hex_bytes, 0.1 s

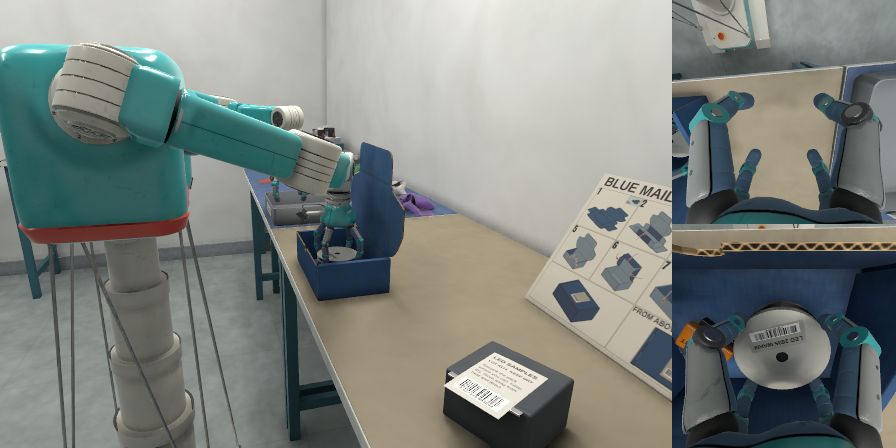R 5 387 1021, 0 100 0, 50 0 86, 94, tips 0 -56 124, 53 0 123, 0 51 123, -54 0 123. L -134 291 1245, -1 100 0, -83 -1 56, 85, tips 0 49 123, 50 0 123, 0 -49 123, -50 0 123. Base. Camera 1229, 0 29 96, 100 0 0

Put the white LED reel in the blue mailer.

80280482A8008008005F98007DA80484080080D80083A80F7C080080D800800800800800800526800800800800800800800800800800800800800800800
